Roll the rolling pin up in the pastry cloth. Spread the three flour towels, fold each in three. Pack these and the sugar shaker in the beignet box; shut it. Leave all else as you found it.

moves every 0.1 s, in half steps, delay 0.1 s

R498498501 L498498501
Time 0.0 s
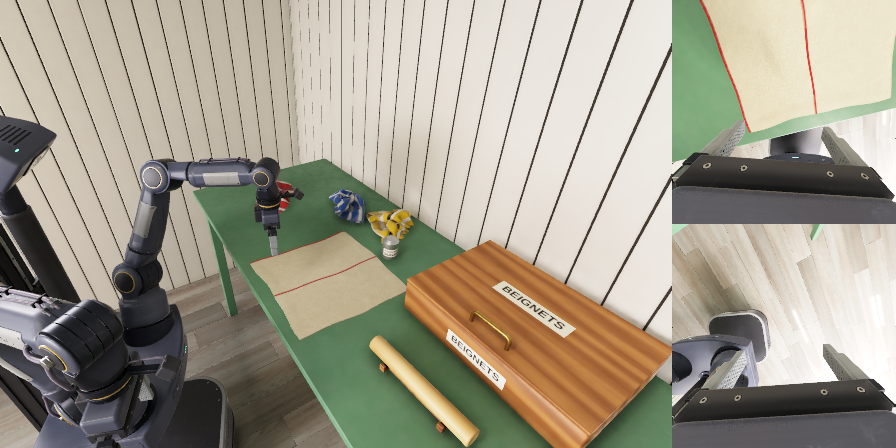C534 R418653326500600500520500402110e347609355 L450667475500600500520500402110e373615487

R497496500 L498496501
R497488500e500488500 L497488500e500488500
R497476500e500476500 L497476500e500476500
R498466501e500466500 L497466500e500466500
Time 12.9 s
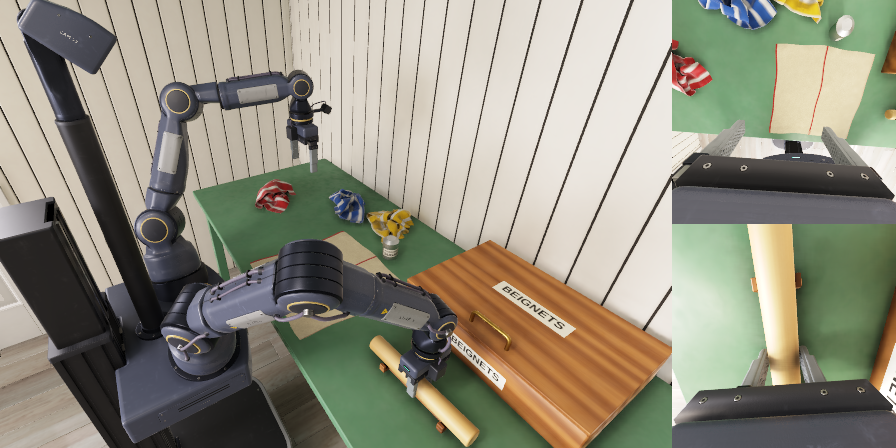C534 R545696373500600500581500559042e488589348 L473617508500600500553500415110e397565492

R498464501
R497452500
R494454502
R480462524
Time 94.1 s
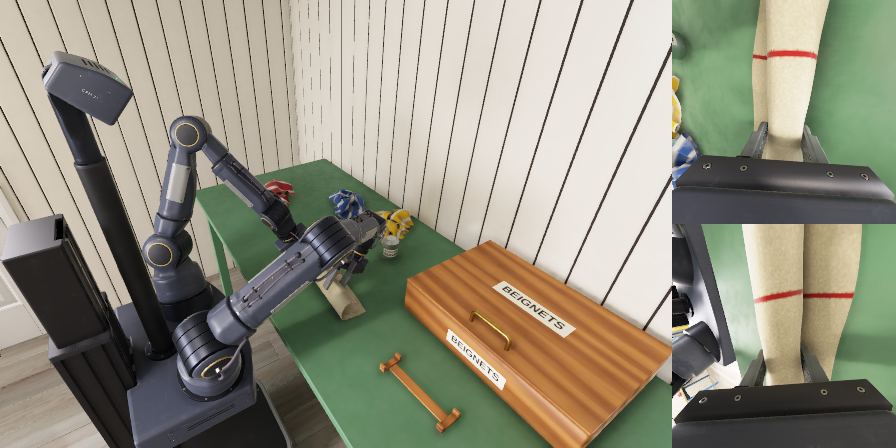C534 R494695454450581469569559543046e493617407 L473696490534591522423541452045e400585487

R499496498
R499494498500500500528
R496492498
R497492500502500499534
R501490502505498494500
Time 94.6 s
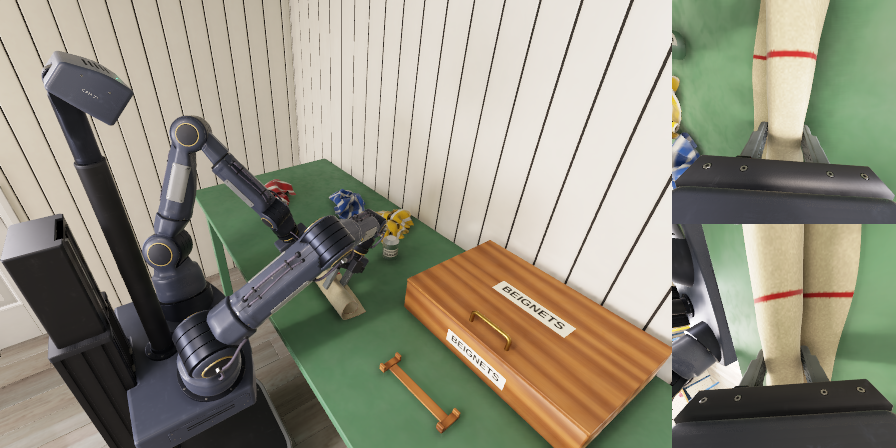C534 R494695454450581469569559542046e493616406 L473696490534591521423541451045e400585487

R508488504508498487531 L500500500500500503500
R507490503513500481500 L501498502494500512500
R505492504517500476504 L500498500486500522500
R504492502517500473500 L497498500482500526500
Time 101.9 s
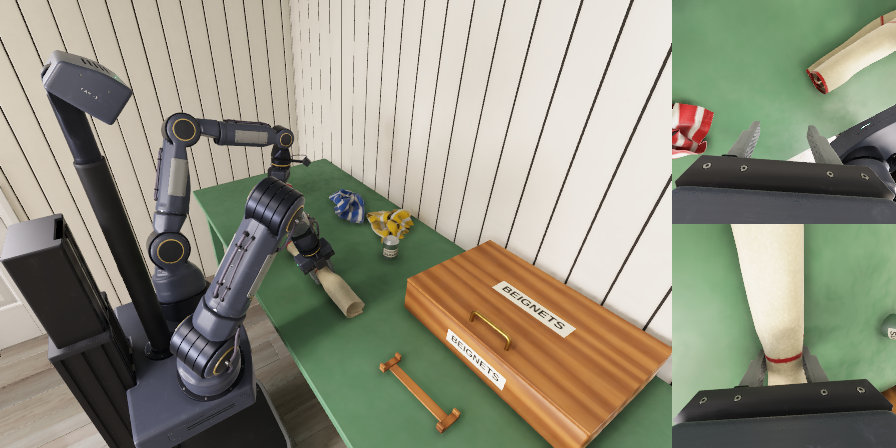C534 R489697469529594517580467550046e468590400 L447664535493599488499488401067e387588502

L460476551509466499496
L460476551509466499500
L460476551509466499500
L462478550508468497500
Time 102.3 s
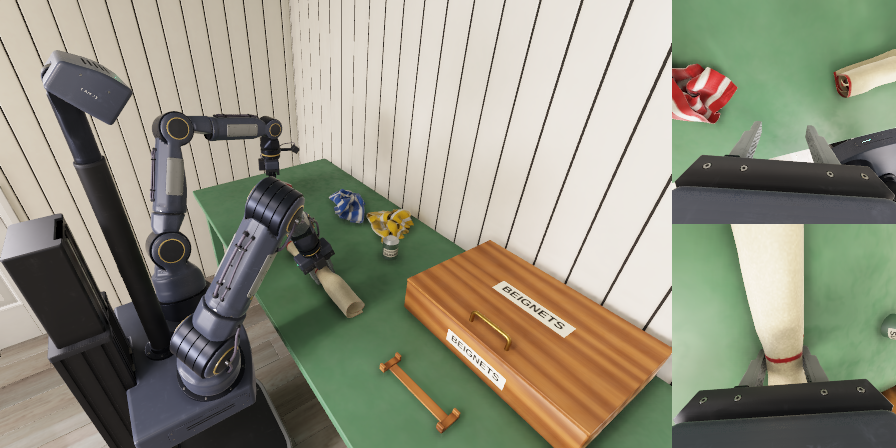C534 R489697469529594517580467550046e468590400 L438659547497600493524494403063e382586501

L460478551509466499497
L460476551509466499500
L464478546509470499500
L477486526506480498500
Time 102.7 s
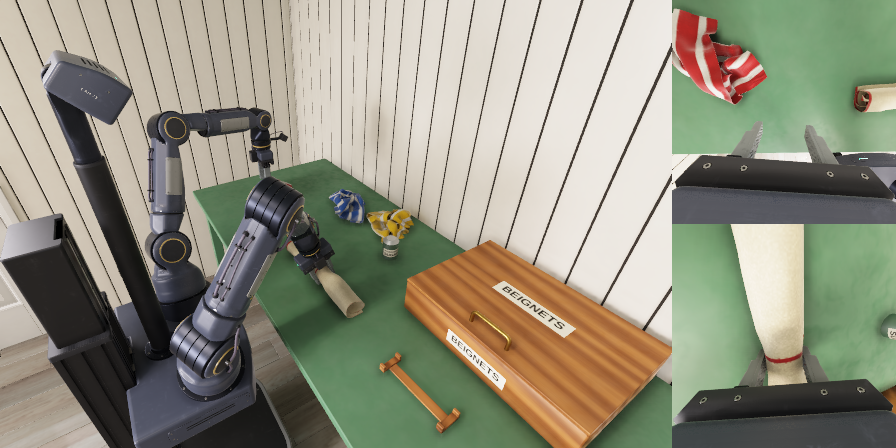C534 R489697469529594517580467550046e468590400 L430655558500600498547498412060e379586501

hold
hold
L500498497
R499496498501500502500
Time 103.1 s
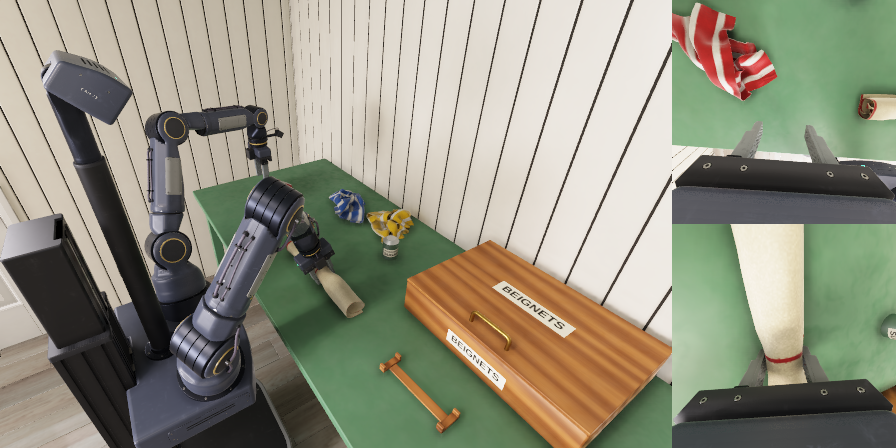C534 R489697469529594517580467550046e468590400 L428654561500600500553500415060e378586501

R499486498495500511500
R498474497488500521500
R498466497486500525500
R496462498484500526500
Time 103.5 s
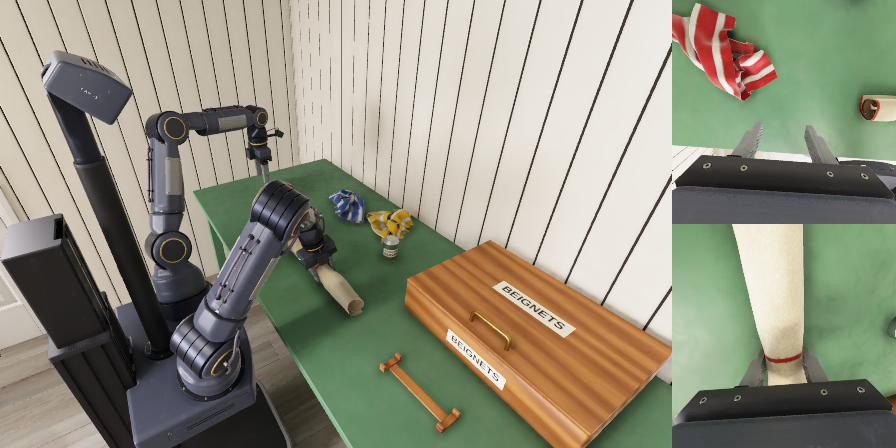C534 R488694469519598511583478552046e471592398 L428654561500600500553500415060e378586501

R496462498484500526500
R496466495486502525500
R501478484492514520500
R507490473499528513500
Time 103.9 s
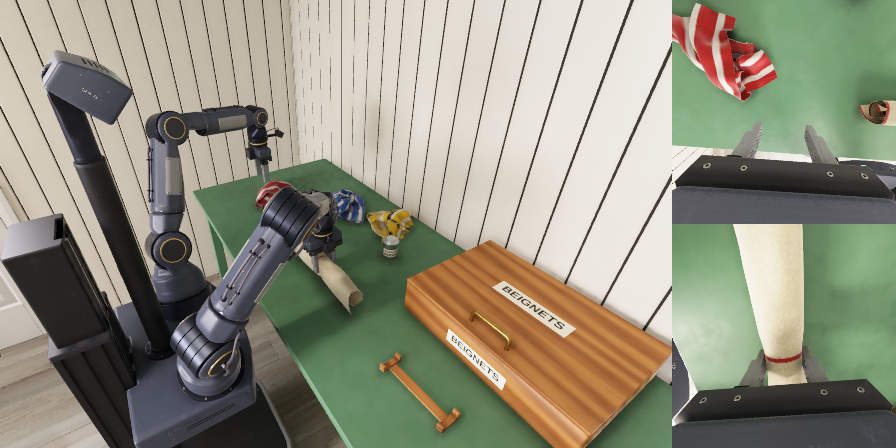C534 R488686468501600500586499552046e476595398 L428654561500600500553500415060e378586501

R511496467503534510500
R509498469504534509500
R509500469504534509500
R509498469501534509500
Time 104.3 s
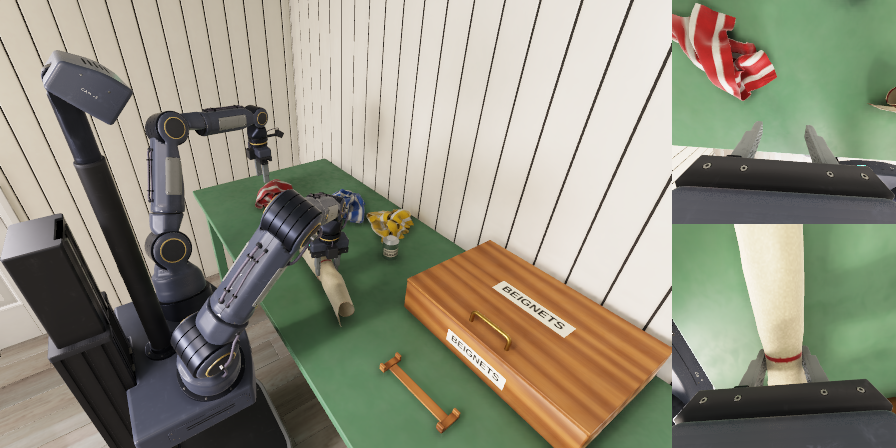C534 R490686462493600502596506529046e477594393 L428654561500600500553500415060e378586501

R511498470501534509500
R511498470501534509500
R511496470504534509500
R509496469504534509500
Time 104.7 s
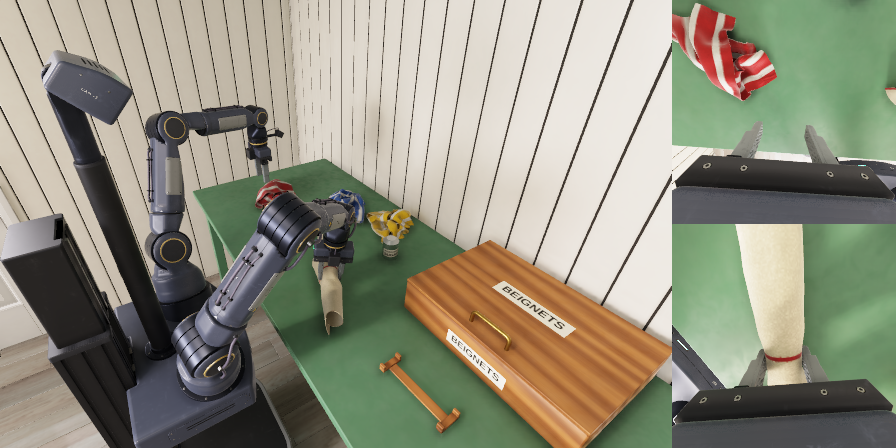C534 R493687456487599506599513503046e476593387 L428654561500600500553500415060e378586501

R509498469501534509500
R511498470501534509500
R511498470504534509500
R511496470503534508500
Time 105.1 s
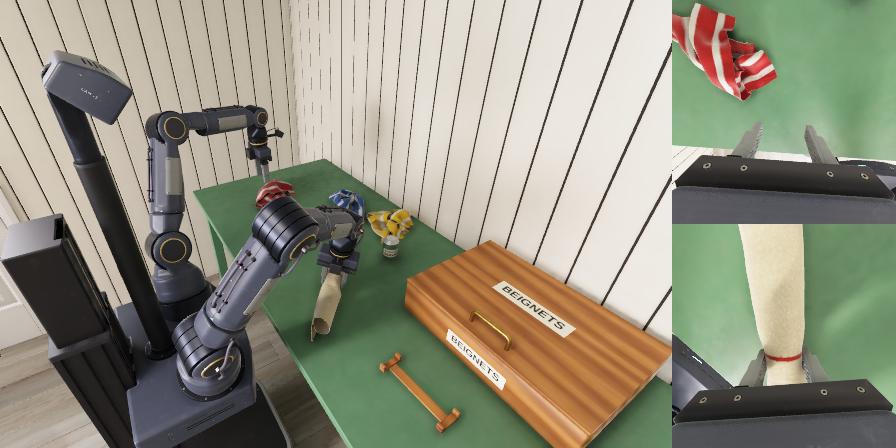C534 R495687449482598513595521475046e475591380 L428654561500600500553500415060e378586501

R511496470501534509500
R511496470501534509500
R513498471504534509500
R513498471504534509500
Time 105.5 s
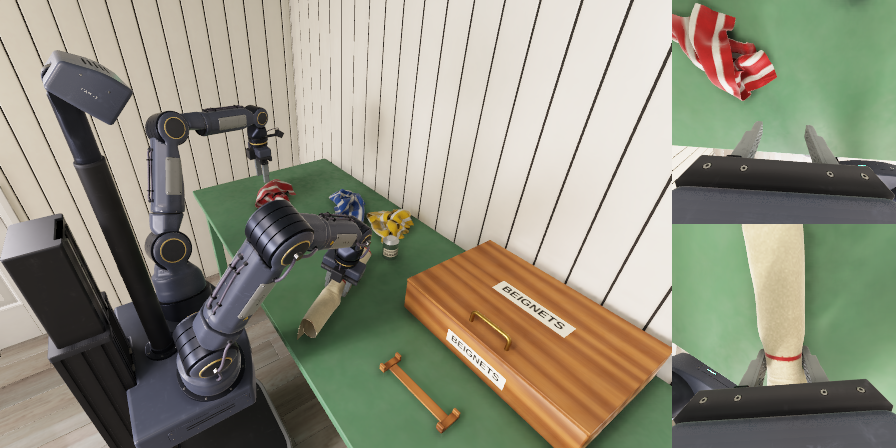C534 R497687443480596518585526455046e474590376 L428654561500600500553500415060e378586501

R511498470501534509500
R511496470501534509500
R512496469503534508500
R512496472503532508500
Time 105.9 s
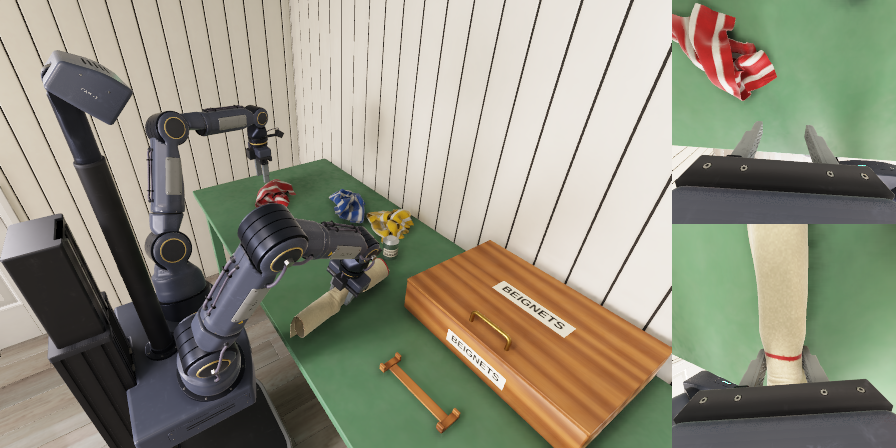C534 R500687436479594526567533433046e471589370 L428654561500600500553500415060e378586501

R513498471501534509500
R510498473501532509500
R506502481504520505500
R501506492504508502500
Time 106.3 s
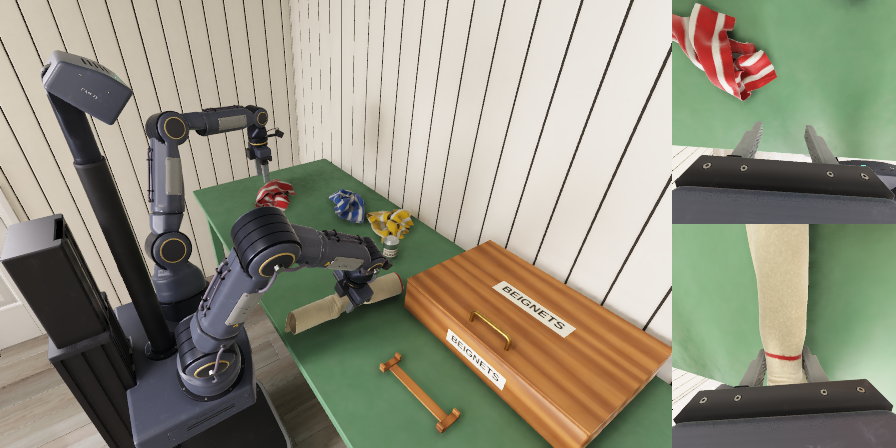C534 R503687431480593531550537422046e469588367 L428654561500600500553500415060e378586501

R499510498
R498510501503498500500
R500508500504498502500
R497508500504500502500
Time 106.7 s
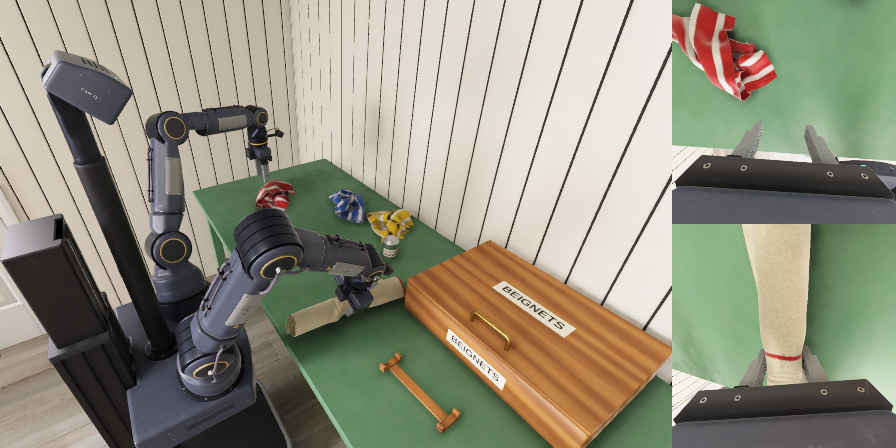C534 R503689431479592533549539422046e470589367 L428654561500600500553500415060e378586501

R496508501
R494508505503500500500
R495508506504500502500
R495508506
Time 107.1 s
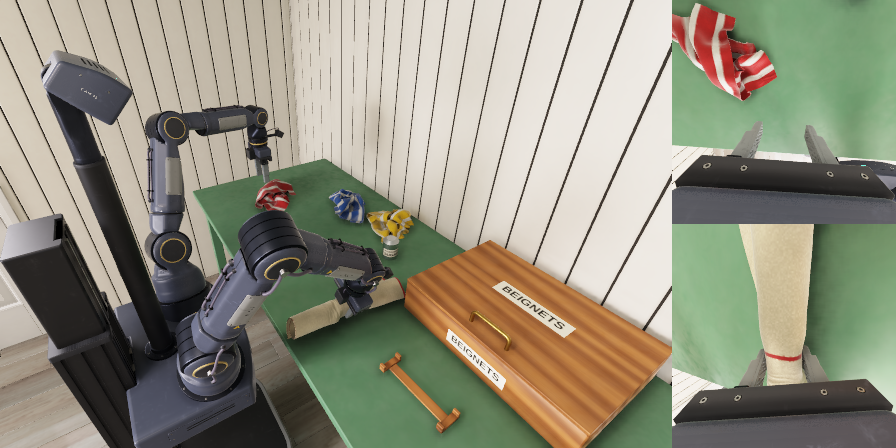C534 R502692432478591535548542423046e472590367 L428654561500600500553500415060e378586501

R493508507503500500500
R493508507504500502500
R495508506
R493506507
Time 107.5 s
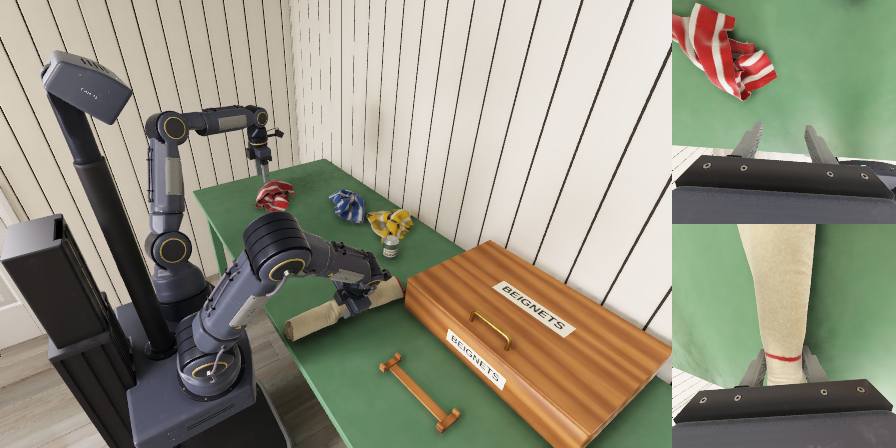C534 R501694434477590537547544424046e474591368 L428654561500600500553500415060e378586501

R493506507501500502500
R493506507
R494506505501500502500
R494504505
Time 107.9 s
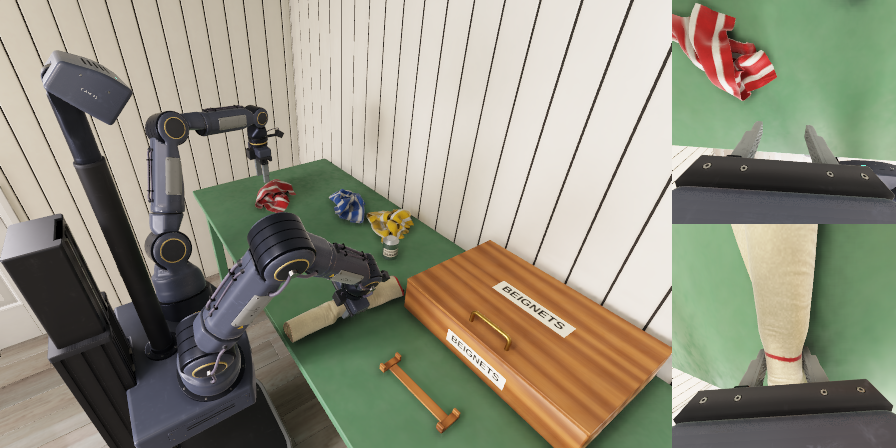C534 R500696436476589538547545424046e475592369 L428654561500600500553500415060e378586501

R495502504
hold
hold
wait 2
R501488494
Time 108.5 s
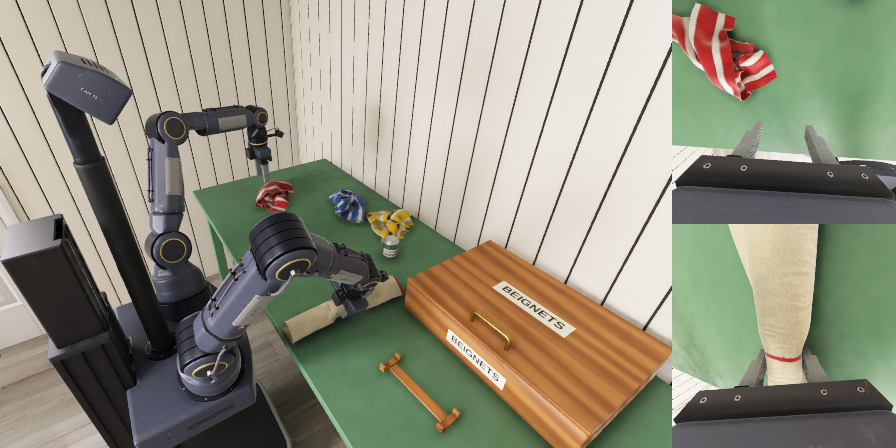C534 R500696436476589538547545424046e476592369 L428654561500600500553500415060e378586501

R505478489
R506472488
R506470488
R506470488
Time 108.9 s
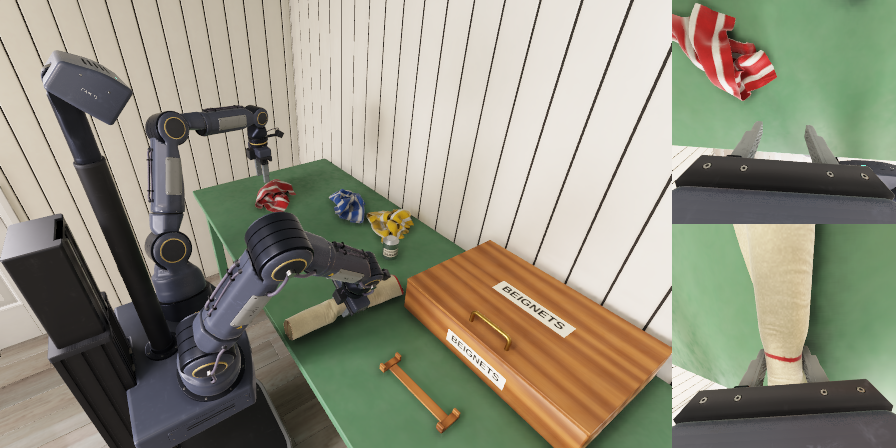C534 R501693435476589538547545424046e474591368 L428654561500600500553500415060e378586501

R506468488
R506470488
R506472488
R506470488
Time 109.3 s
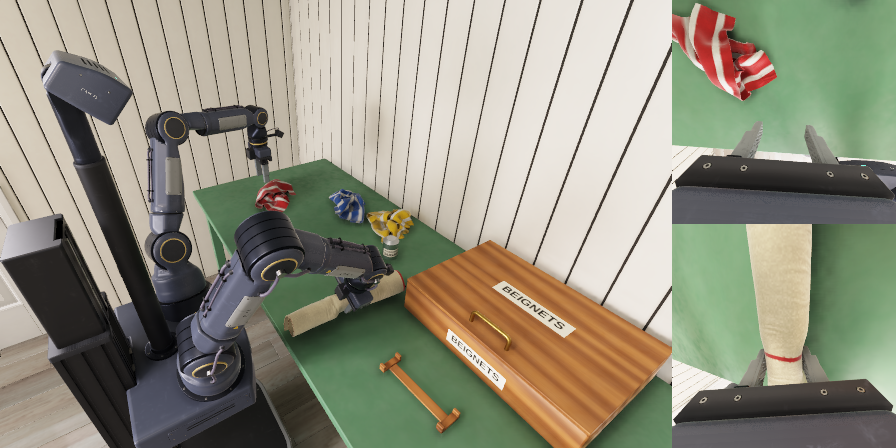C534 R502687433476589538547545424046e471589366 L428654561500600500553500415060e378586501

R505472489
R503482493
R500492497
hold
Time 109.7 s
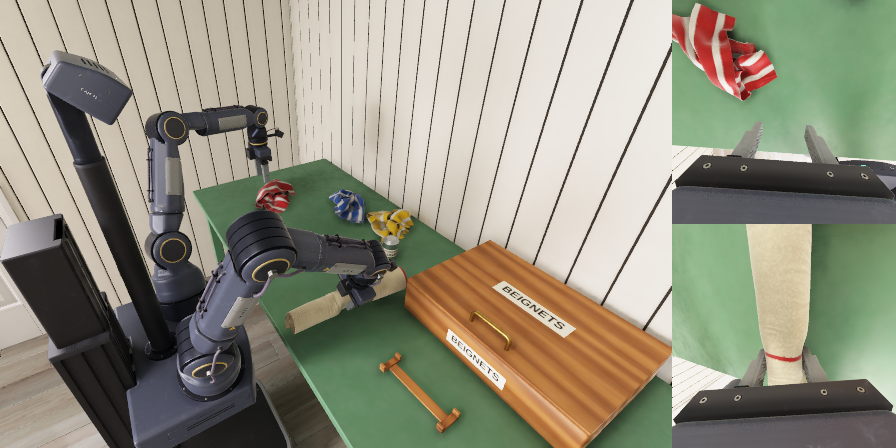C534 R503682431476589538547545424046e468588364 L428654561500600500553500415060e378586501

hold
hold
hold
hold
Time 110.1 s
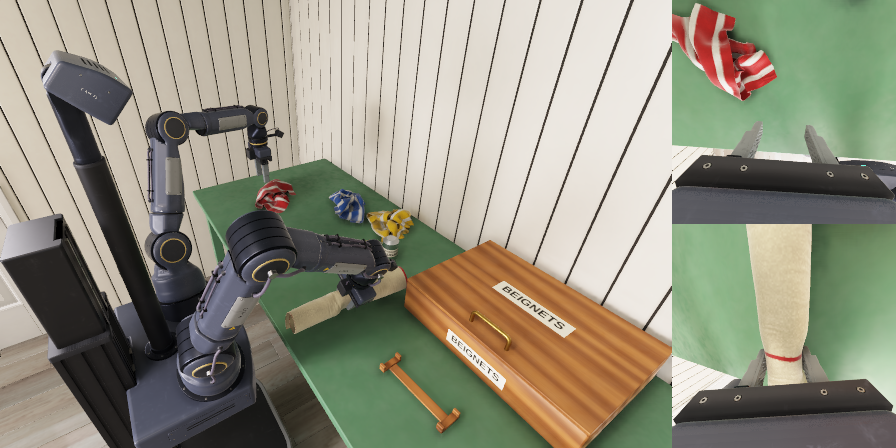C534 R503682431476589538547545424046e468588364 L428654561500600500553500415060e378586501

R499496498502500499500
hold
hold
R499498498
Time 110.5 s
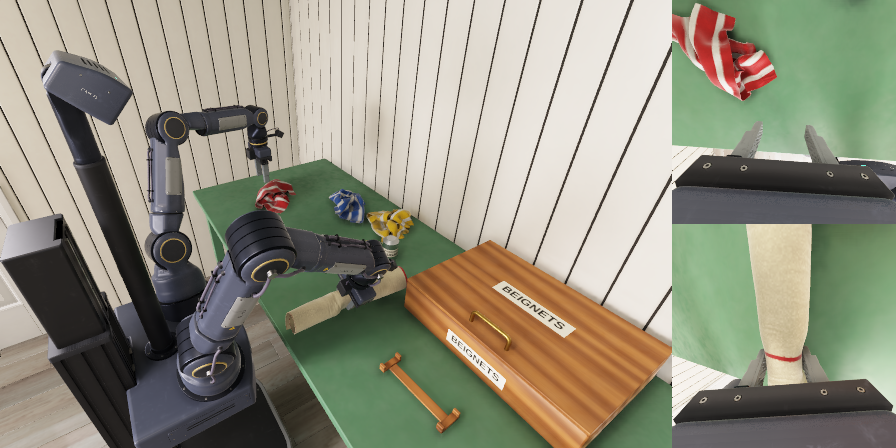C534 R503682431476589538547545424046e468588364 L428654561500600500553500415060e378586501

hold
hold
hold
hold
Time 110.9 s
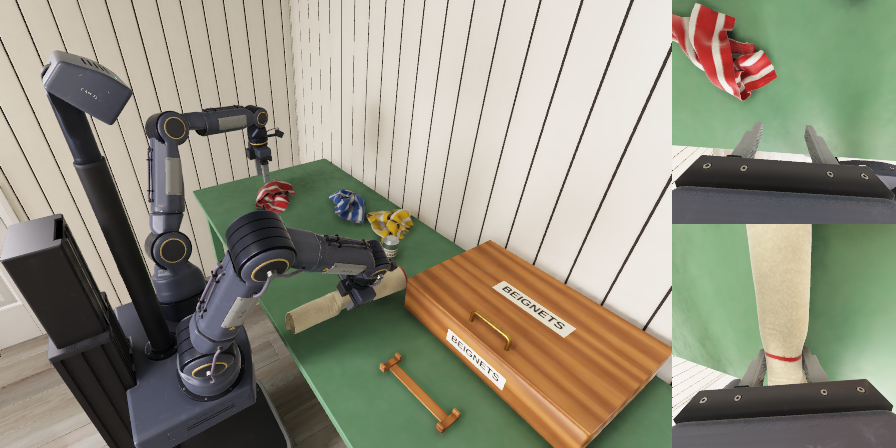C534 R503682431476589538547545424046e468588364 L428654561500600500553500415060e378586501

hold
hold
hold
hold
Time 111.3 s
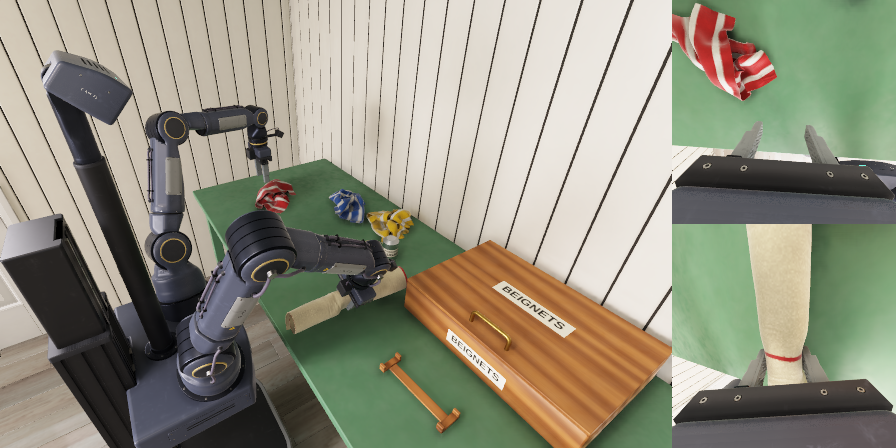C534 R503682431476589538547545424046e468588364 L428654561500600500553500415060e378586501

hold
hold
hold
hold
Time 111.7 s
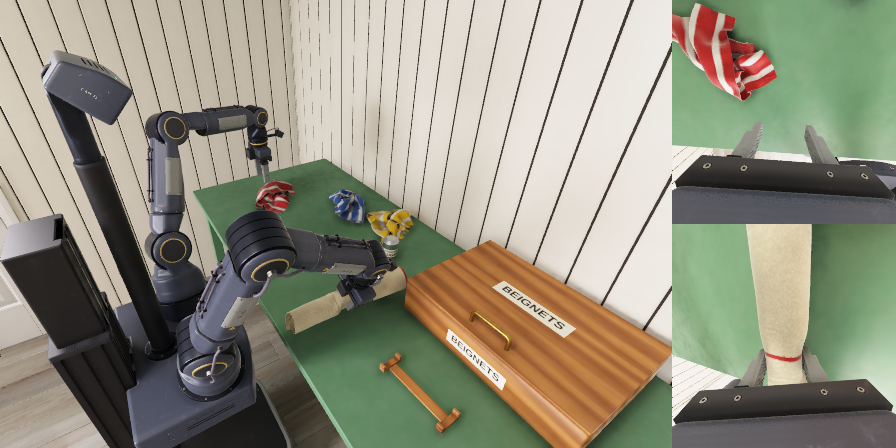C534 R503682431476589538547545424046e468588364 L428654561500600500553500415060e378586501

hold
hold
hold
hold
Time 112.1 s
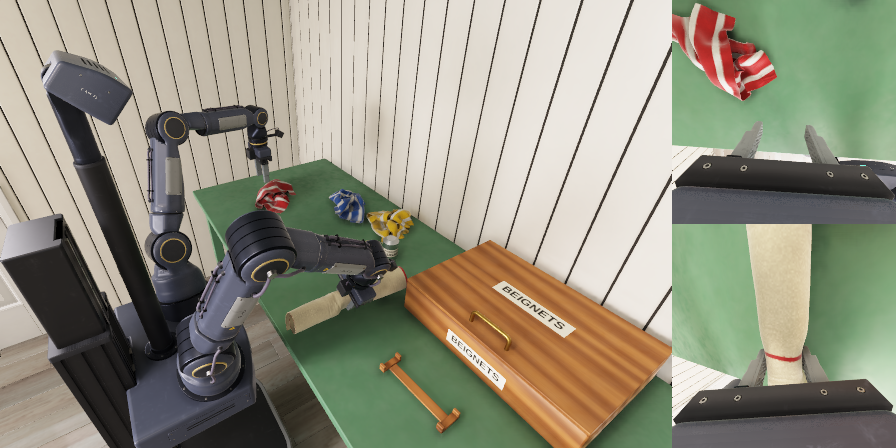C534 R503682431476589538547545424046e468588364 L428654561500600500553500415060e378586501

hold
hold
hold
hold
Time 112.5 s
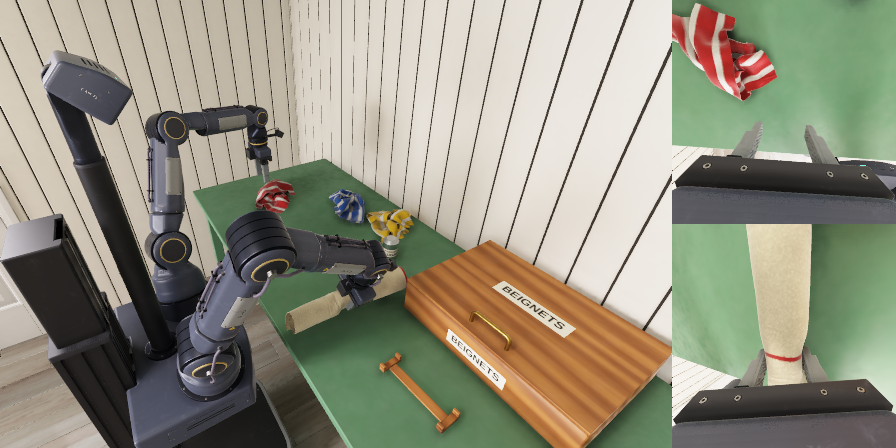C534 R503682431476589538547545424046e468588364 L428654561500600500553500415060e378586501

hold
hold
hold
hold
R497506502
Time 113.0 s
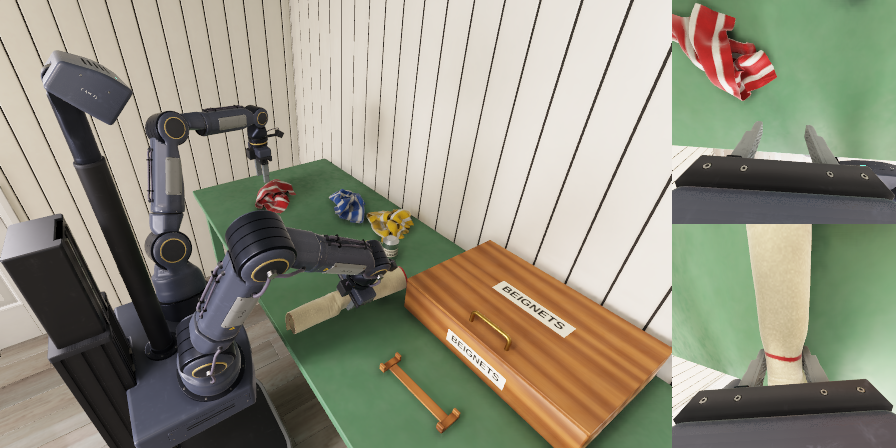C534 R503682431476589538547545424046e468588364 L428654561500600500553500415060e378586501

R495514504
R495516506
R495514506
R495512506
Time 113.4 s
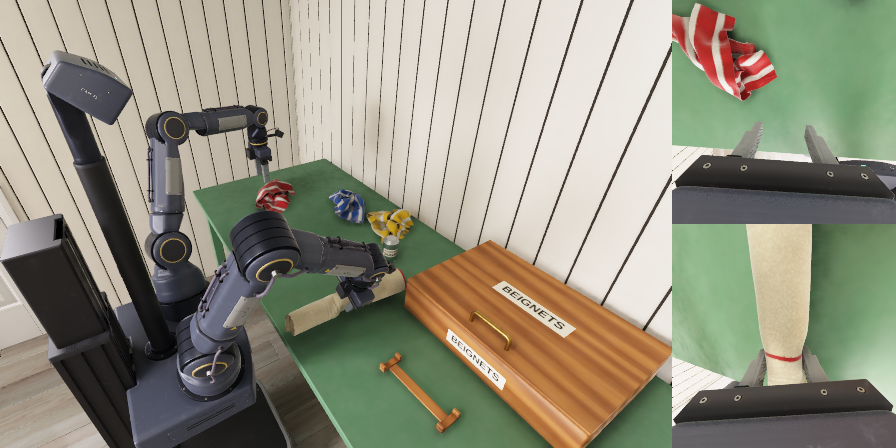C534 R502685432476589538547545424046e469588365 L428654561500600500553500415060e378586501

R495510506
R493508507
R493508507
R493508507
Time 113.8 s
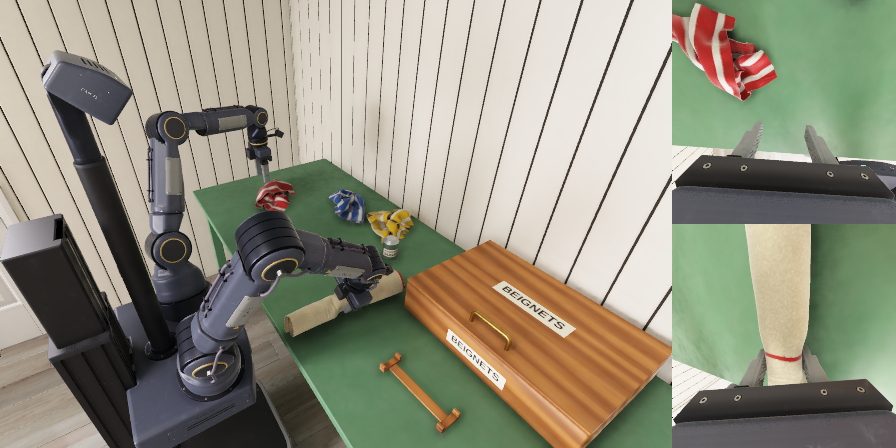C534 R501689434476589538547545424046e471589366 L428654561500600500553500415060e378586501

R493508507
R493508507
R493506507
R493506507
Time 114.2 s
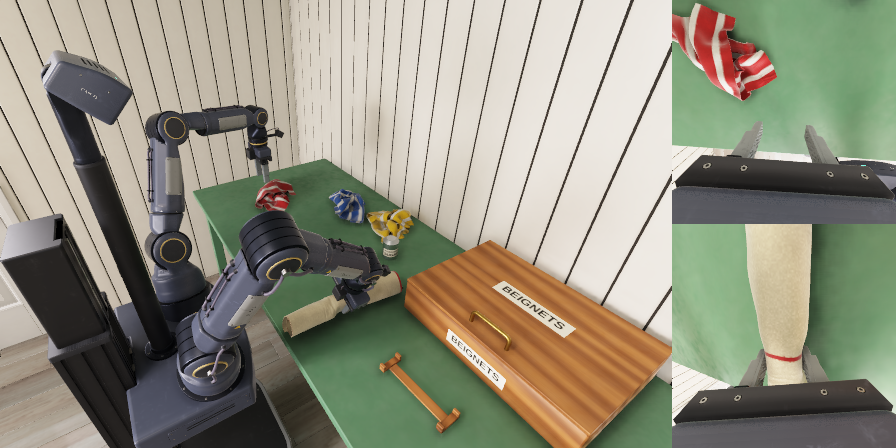C534 R500691436476589538547545424046e473590368 L428654561500600500553500415060e378586501

R493506507
R495508506
R495506506
R495506506
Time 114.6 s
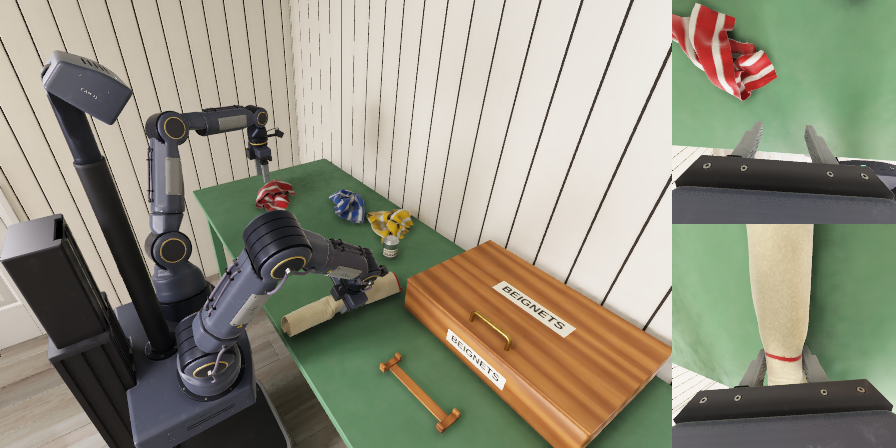C534 R499693438476589538547545424046e474591369 L428654561500600500553500415060e378586501

R495506504
R495506504
R495504504
R495504506
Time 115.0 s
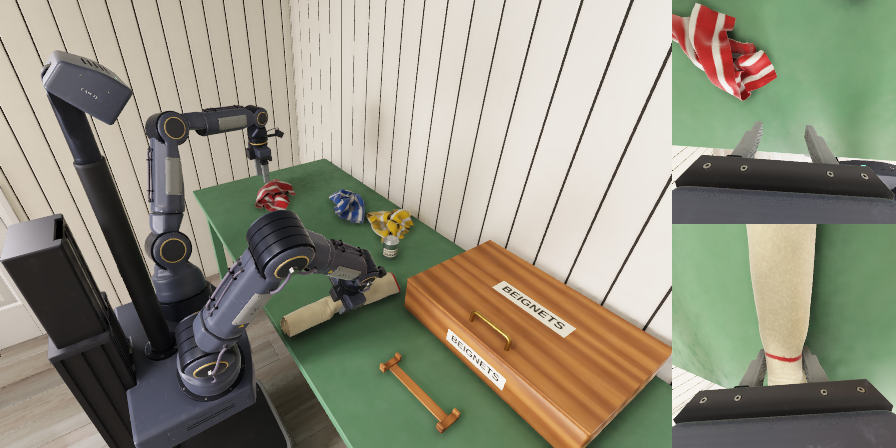C534 R498695439476589538547545424046e475591370 L428654561500600500553500415060e378586501

R495506506
R495506506
R495506504
hold
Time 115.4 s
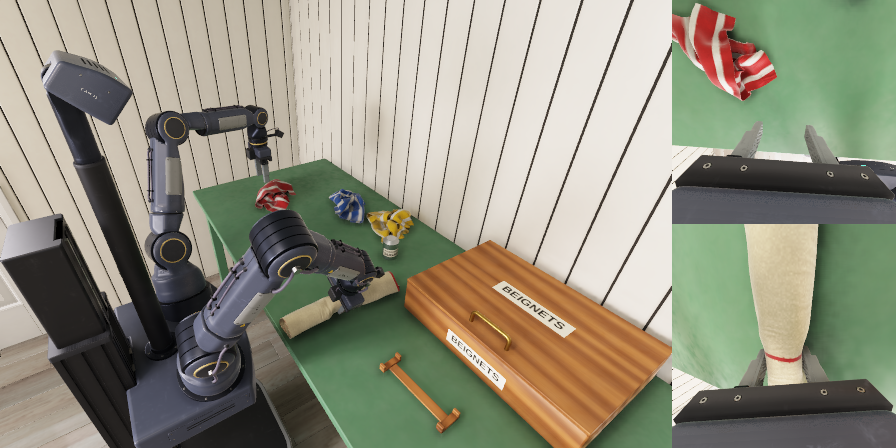C534 R497696440476589539547545424046e476592371 L428654561500600500553500415060e378586501

R497500500
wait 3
R497498500498498501500
R497498500497498500500
R498500501496500498512
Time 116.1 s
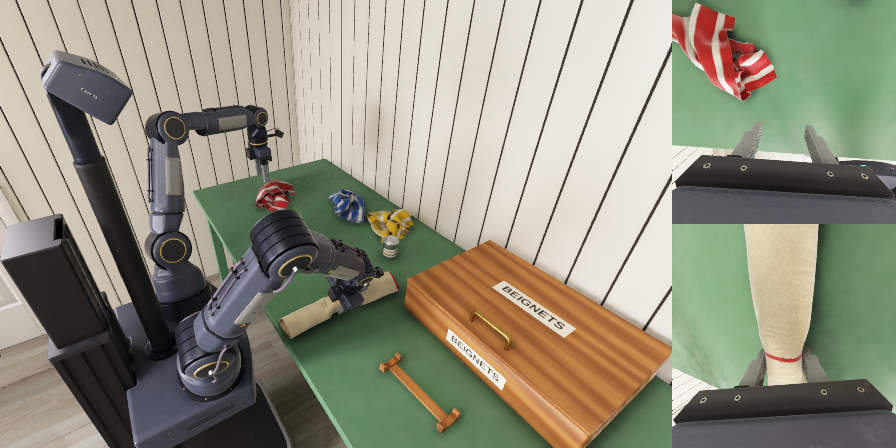C534 R497697440476589538547545424046e476592371 L428654561500600500553500415060e378586501

R499498498
R499496498497500500519
R499496498497500500500
R499496498496500498510
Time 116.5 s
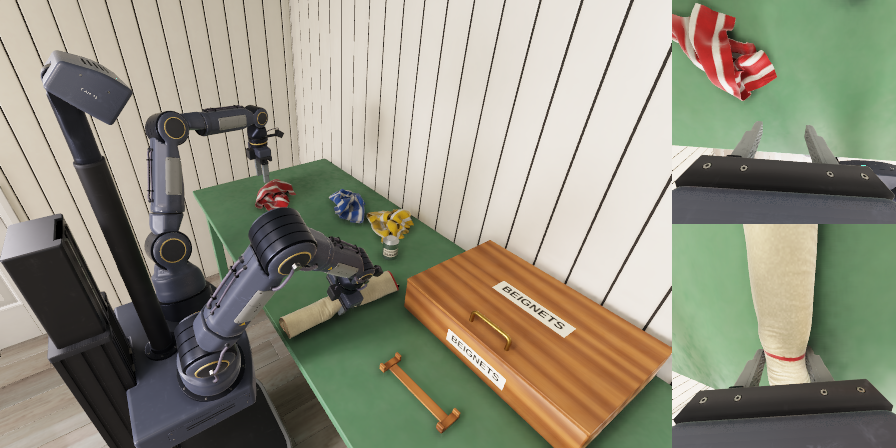C534 R497696440477591536548542423061e475591372 L428654561500600500553500415060e378586501

R500494497496500498500
R500494497496500498507
R499494498496500498500
R499494498498500497500
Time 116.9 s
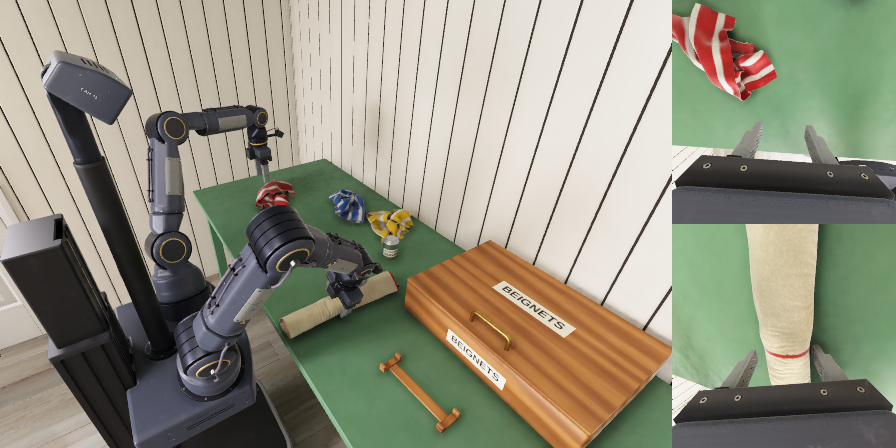C534 R497695440479592533548539422078e474590373 L428654561500600500553500415060e378586501

hold
hold
hold
R503478493496500498503
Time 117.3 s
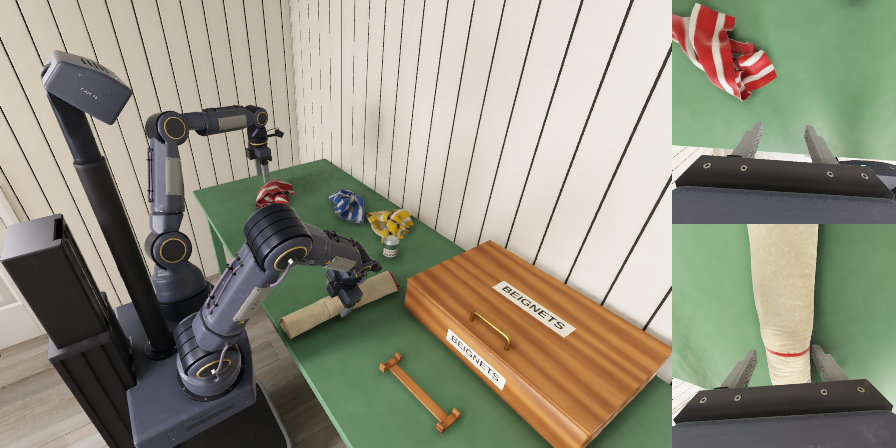C534 R497695440480593532549538421078e473590373 L428654561500600500553500415060e378586501

R505456486492500496507
R508446484492500496500
R505450486491500494495
R495462504486500491492
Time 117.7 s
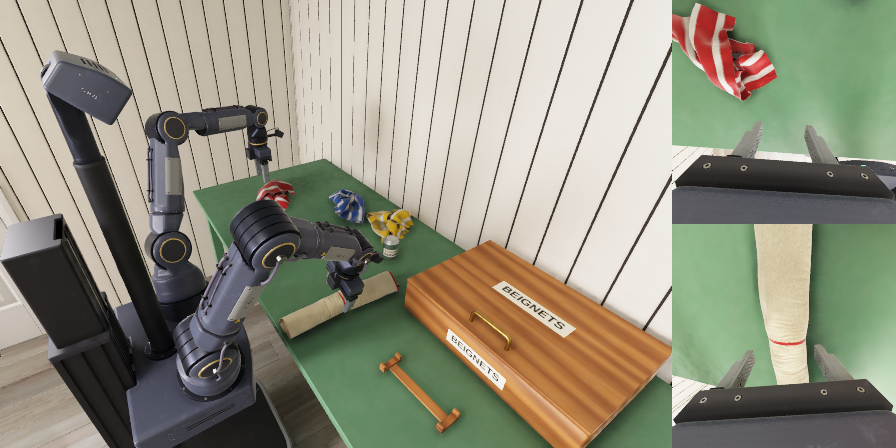C534 R499686438483595527550532420085e469587371 L428654561500600500553500415060e378586501

R484472522479500488500
R479476532477500485500
R479476532477500485500
R479476530477500485492
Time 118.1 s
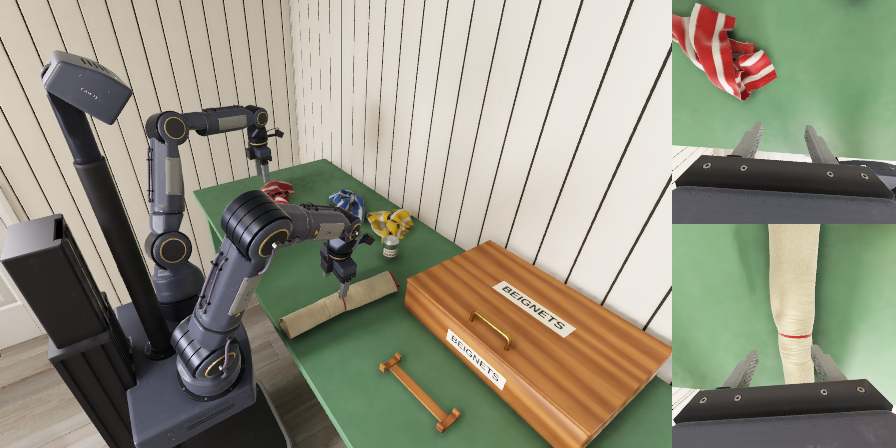C534 R495680443492599512552515416077e465585375 L428654561500600500553500415060e378586501

R482478526478500486492
R487484517
R495494506496500498500
R499500498500500500492
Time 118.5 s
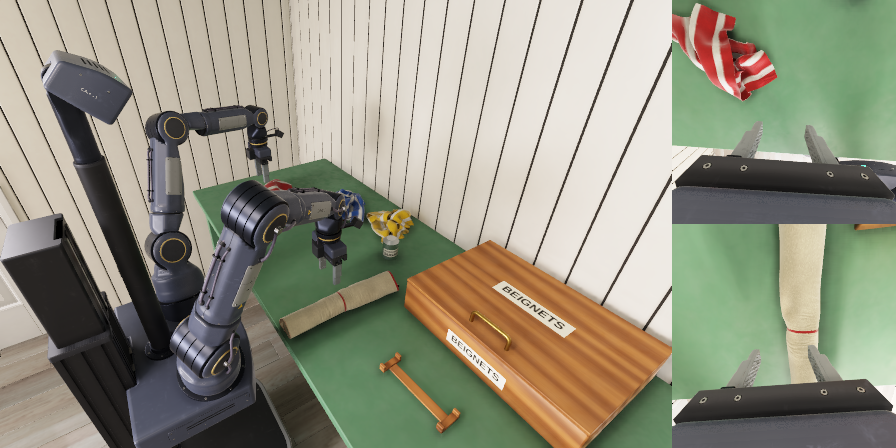C534 R493676448500600500553500415067e463584383 L428654561500600500553500415060e378586501

hold
R499498498500500500492
hold
R500498497500500500492
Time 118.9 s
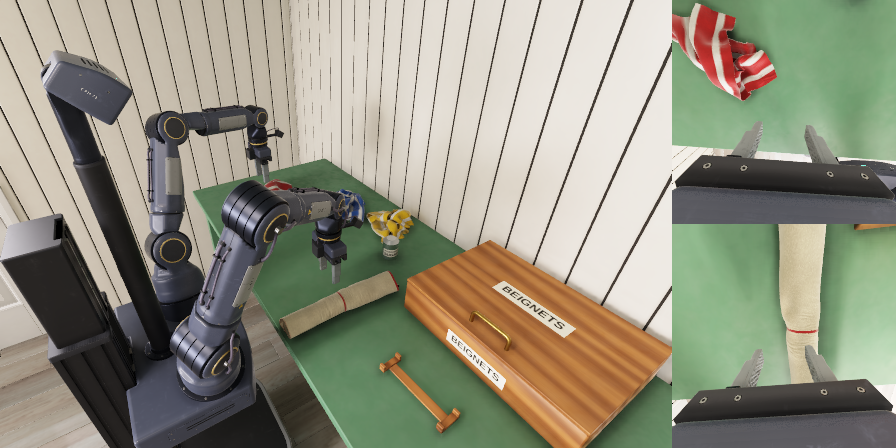C534 R493676448500600500553500415059e463585383 L428654561500600500553500415060e378586501

hold
hold
R499500498502500499492
hold
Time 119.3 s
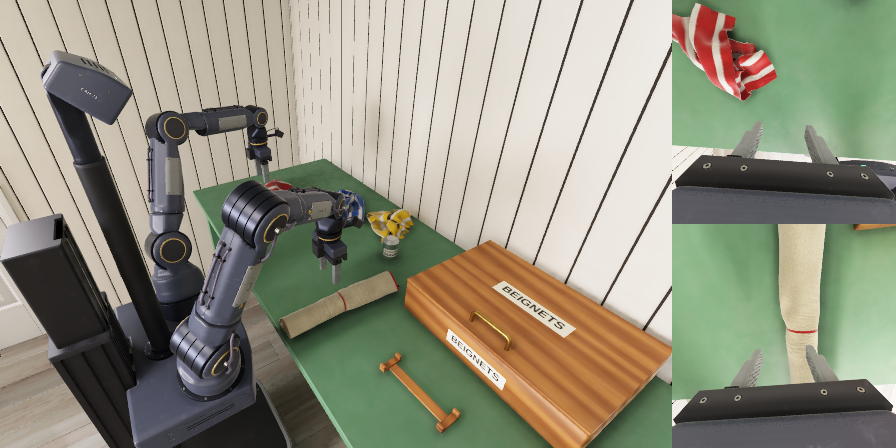C534 R493676448500600500553500415058e463585383 L428654561500600500553500415060e378586501

hold
R498498497500500500497
hold
hold
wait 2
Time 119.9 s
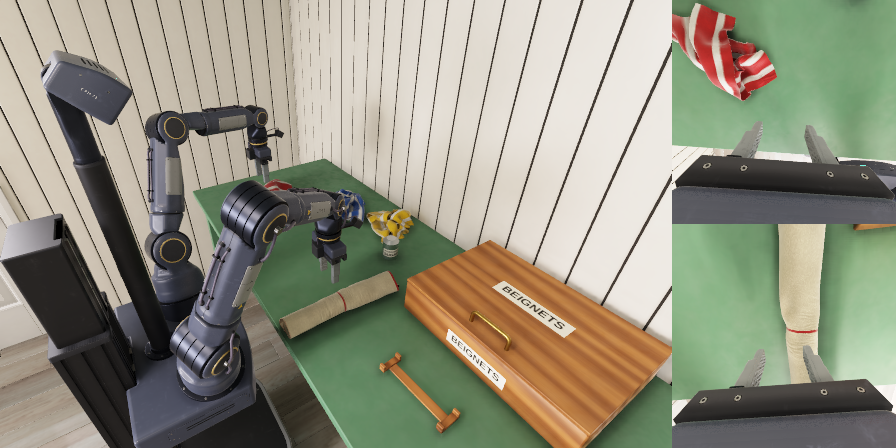C534 R492676448500600500553500415050e463584383 L428654561500600500553500415060e378586501

hold
R500500497
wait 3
R499496498 L499494498
R499484498e506490498 L499482498e504486499
R499468498e507472500 L499468498e504468499
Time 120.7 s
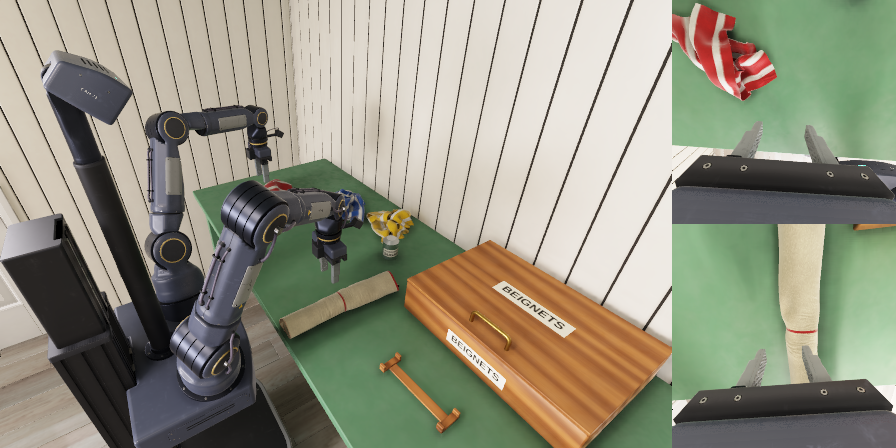C534 R493676448500600500553500415050e463584383 L428654561500600500553500415060e378586501

R500456497e503458500 L499454496e503458500
R499446498e498456501 L498444497e500456500
R499446498e497458500 L499446498e501458502
R499454498e501460502 L499456498e503460500
